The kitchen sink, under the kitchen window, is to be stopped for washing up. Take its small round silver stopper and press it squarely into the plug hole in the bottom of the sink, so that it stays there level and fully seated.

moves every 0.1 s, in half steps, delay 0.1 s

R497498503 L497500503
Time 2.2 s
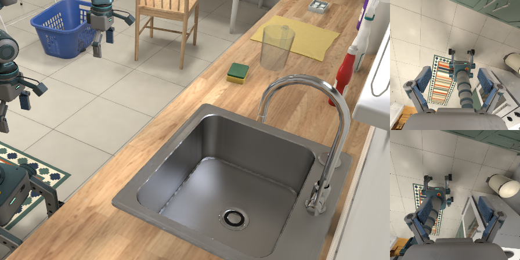C538 R397683482501600500477500403096e331641438 L440676575500600500478500402096e406634651

B501501498
B502504492
B505509485
B508514477
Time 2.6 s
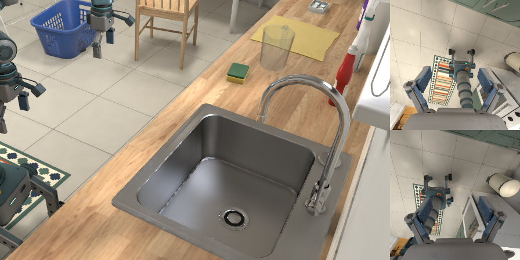C538 R396683481501600500476500403096e330641438 L440676574500600500477500403096e408634650

R502498508 B510518470
B512522463
B515526456
B518529449
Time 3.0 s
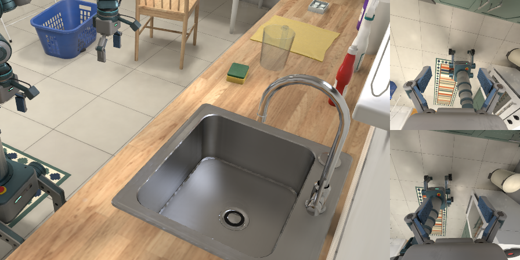C538 R393683480501600500466500406096e325641443 L446676567500600500467500406096e420634647

B520532443
B521535438
B523538434
B525542427
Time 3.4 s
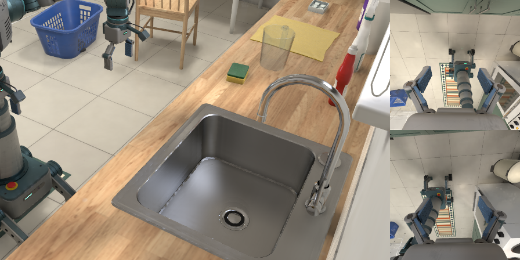C538 R388683477501600500450500413096e314641452 L456676554500600500451500413096e442634638

B526543425
B528543423
B529544422
B529544420
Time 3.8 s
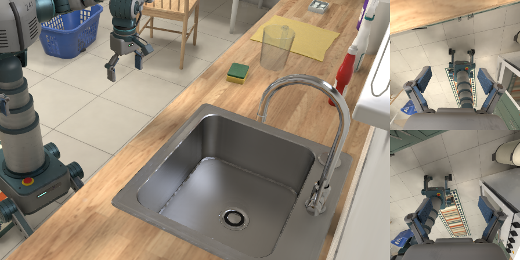C538 R378682476501600499431500428096e299641469 L463675535500600500431500427096e469633619

B529545419
B529546419
B529547417
B529545420
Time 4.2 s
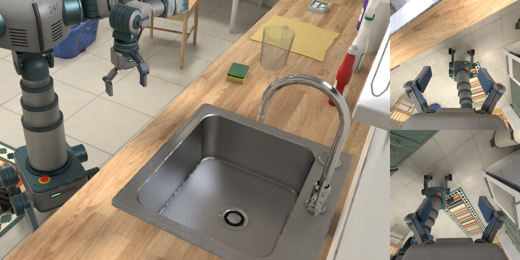C538 R369682478501600499415500447096e290642490 L466675514500600499415500447096e492633591

B528543423
B527541426
B525540430
B523538434
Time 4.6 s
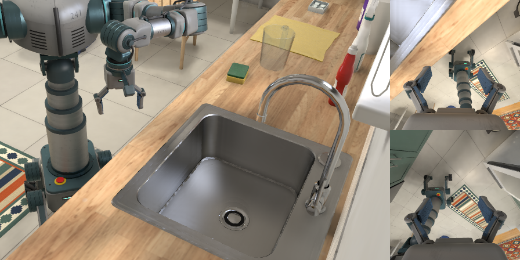C538 R361683479500600499405500469096e287642511 L463676491500600500405500468096e506633560

B521535439
B519532444
B517528451
B515525456
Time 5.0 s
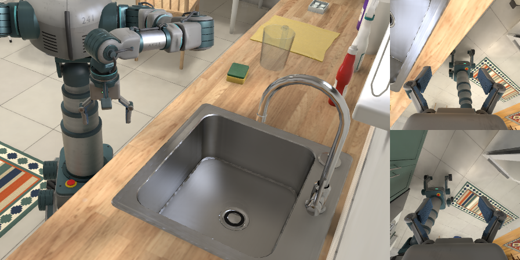C538 R354683483501600499401500487096e289642528 L457675476501600500401501486096e513633534

B513522463
B510519470
B508514477
B505508484
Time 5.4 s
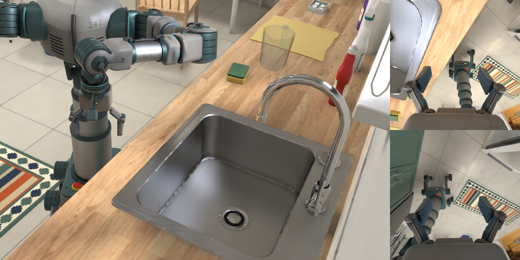C538 R353683485500600499400500497096e293642536 L454676467500600500400500497096e515634518

B502504492
hold
hold
hold
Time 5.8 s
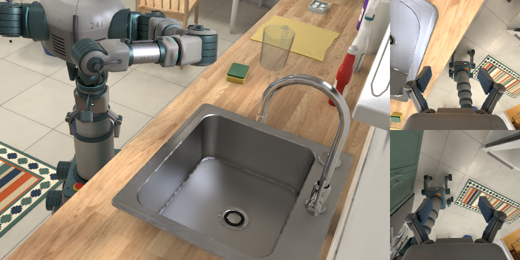C538 R351683485500600499400500500096e293642539 L452676465500600500400500499096e515634514

hold
hold
hold
L530498510498494499497
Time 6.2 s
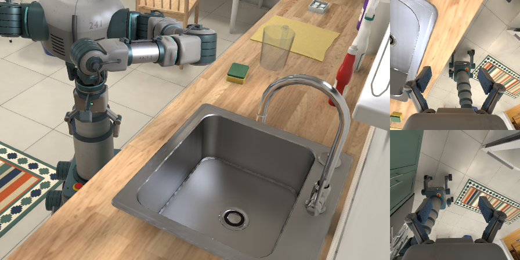C538 R351683485500600499400500500096e293642539 L452676465500600500400500499096e515634514

L560500520498488499492
L586502529496482499500
L599504534495478497495
L606504534494478495500e573506556
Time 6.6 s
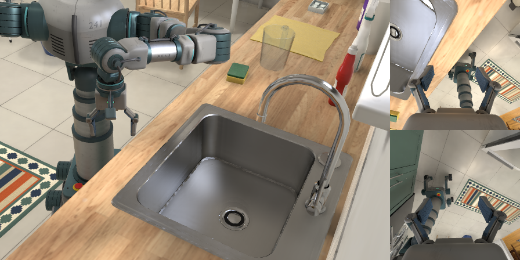C538 R351683485500600499400500499096e293642539 L466677469502600497401501488086e525635519

L606502534494478495496
L606502534494476495500
L606504534494476495495
L606502534494476495500
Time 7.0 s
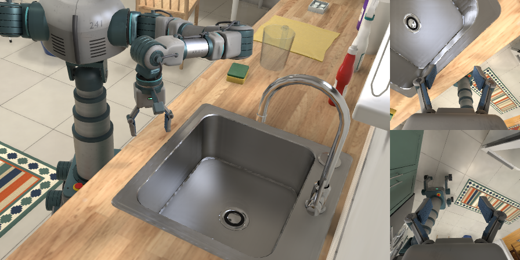C538 R351683485500600499400500499096e293642539 L489678476505600493404503471076e542638533

L606502534494476495496
L606502534496478495500e542520565
L605504532496478495495e535518563
L606504527494476495500e531520562
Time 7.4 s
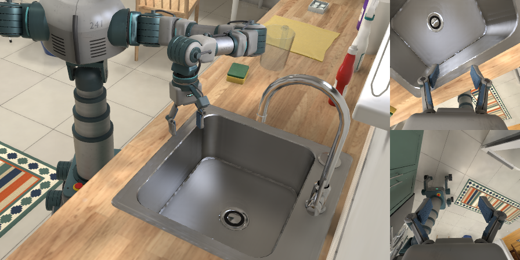C538 R351683485500600499400500499096e293642539 L513680483509599490411504454067e554643549

L606504527494476495496
L605504526494476493500
L607504523494476493495
L608504521494478495500
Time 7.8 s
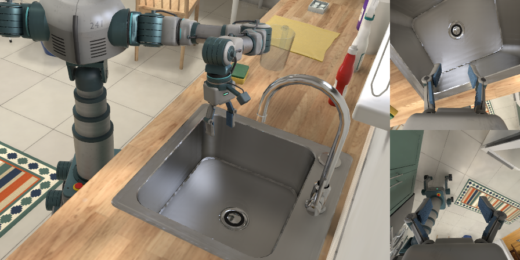C538 R352683485500600499400500499096e293642539 L537681488514598487421504438057e561649564

L608506519494478495496
L607506517494476493500
L606504515494476493500
L606504513494476493500
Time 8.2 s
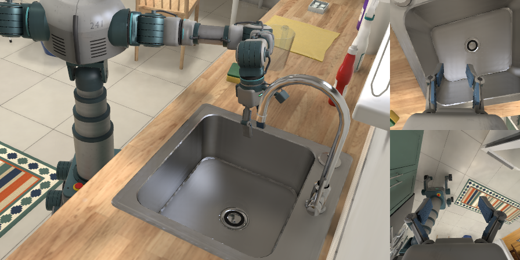C538 R352683485500600499400500499096e293642539 L561683492519597486433503425050e564654574

L607506510494476493500
L607506509494478493500
L609506508494478493500
L608504506494484495500
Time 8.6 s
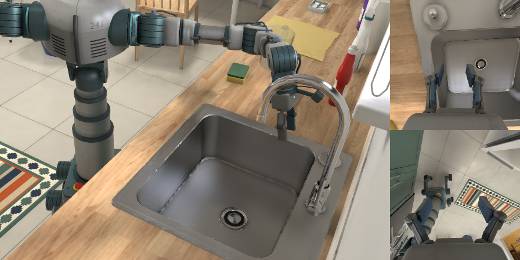C538 R352683485500600499400500499096e293642539 L585686494524596486448501415050e564656578

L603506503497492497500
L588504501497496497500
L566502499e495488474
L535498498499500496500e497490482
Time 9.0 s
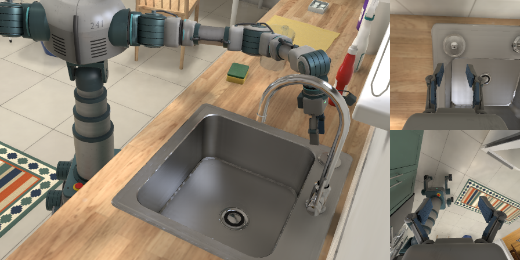C538 R352683485500600499400500499096e293642539 L607688494526596486453499412050e564656575

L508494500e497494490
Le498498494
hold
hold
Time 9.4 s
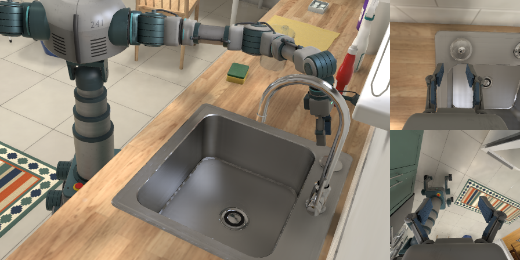C538 R352683485500600499400500499096e293641539 L610688494527595486453500412050e564655574

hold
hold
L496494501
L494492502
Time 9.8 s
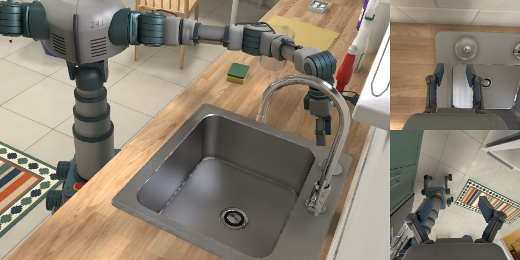C538 R352683485500600499400500499096e293642539 L610688494527595486453500412050e564655574

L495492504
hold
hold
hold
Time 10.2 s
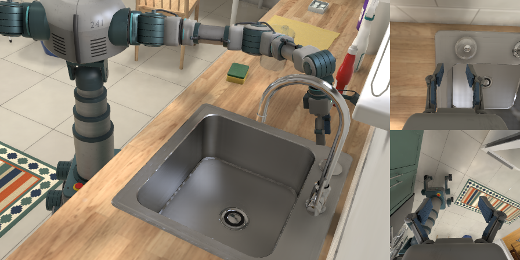C538 R352683485500600499400500499096e293642539 L609687494527595486453500412050e564655574

L506506479
L515518458
L517526451
L519530457
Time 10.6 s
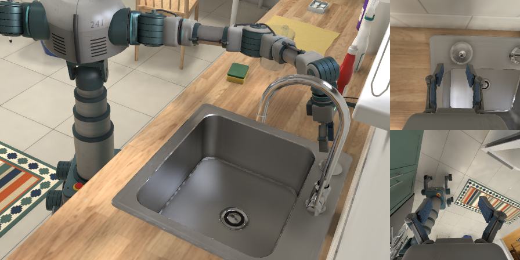C538 R352683485500600499400500499096e293641539 L611691488527595486453500412050e563653568

L516530470
L513528486
L507522494
Re505500494 L504514499e497498488
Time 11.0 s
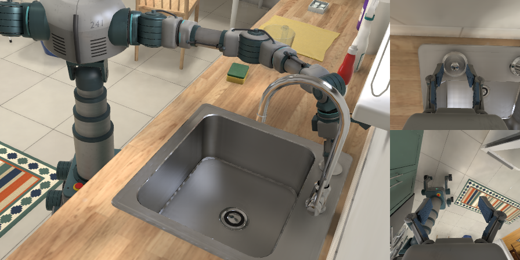C538 R352683485500600499400500499096e293641539 L615698481527595486453500412050e560653559

hold
L497496503
hold
hold
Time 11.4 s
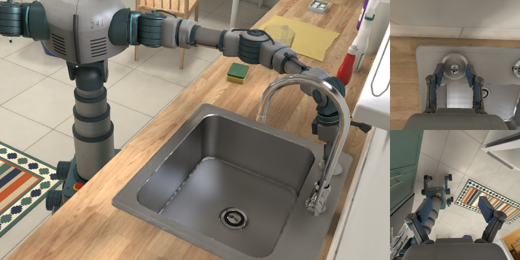C538 R352683485500600499400500499096e293642539 L615700481527595486453500412050e560653558

hold
hold
L499496502500500500460
L499496502500500500460
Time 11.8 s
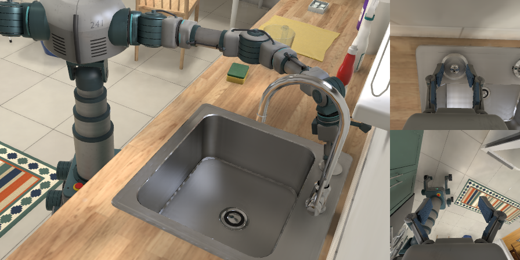C538 R352683485500600499400500499096e293642539 L615700481527595486453500412050e560653559

L496496501500500500460
L496496501500500500463
hold
hold
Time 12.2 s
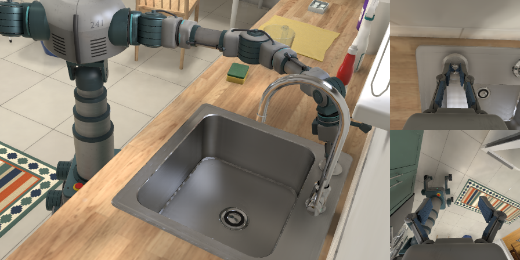C538 R352683485500600499400500499096e293642539 L616700481527595486453500412019e560653558

hold
L497494503
hold
hold
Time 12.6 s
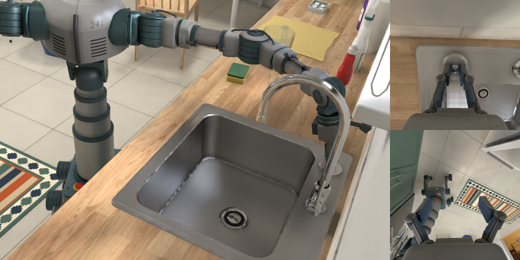C538 R352683485500600499400500499096e293642539 L616700481527595486453500412018e560653558

L495478504
L489458505
L470450511
L446456516
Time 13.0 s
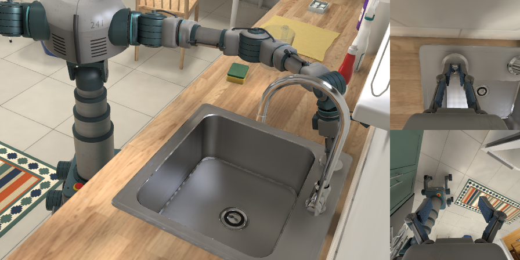C538 R352683485500600499400500499096e293642539 L614694481527595486453500412018e560652559

L425472520
L410492520
L406510519
L406522519
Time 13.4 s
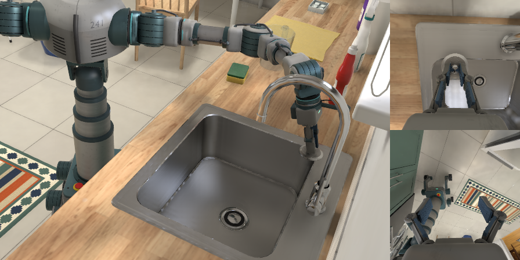C538 R352683485500600499400500500096e293642539 L597690485528595485453500412018e563654569

L411538516
L420554511
L431568507
L438576503
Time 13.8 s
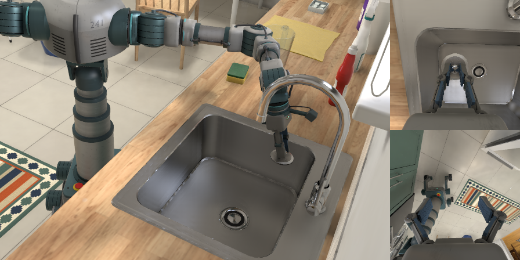C538 R352683485500600499400500499096e293642539 L579701488528595486453500412018e564657576

L442580502
L444580502
L447580503
L447576503
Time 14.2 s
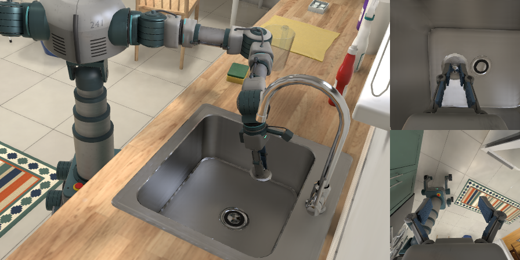C538 R352683485500600499400500499096e293642539 L567719488528595486454501411018e564659576

L455562503
L465546502e498500480
L480524502e499494484
hold
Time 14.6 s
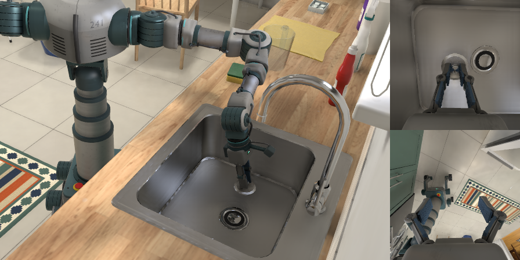C538 R352683485500600499400500499096e293641539 L559732488527595486453500411018e564660572

hold
hold
L492498481
L484502461
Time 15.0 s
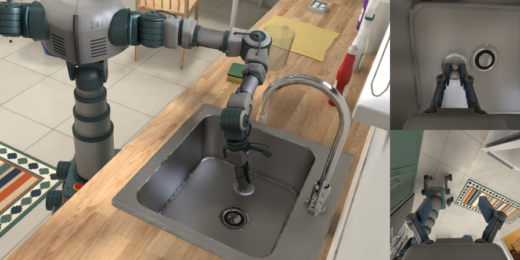C538 R352683485500600499400500499096e293642539 L558733488527595486453500412018e564660571

L480504445499500498500
L478504440
L478504438
L479508442
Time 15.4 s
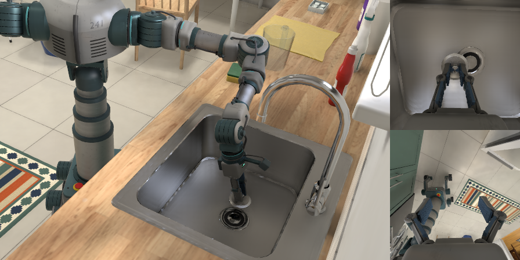C538 R352683485500600499400500499096e293642539 L554735477527595486453501411018e560659559

L483514455
L488520472
L495520489
L498516499
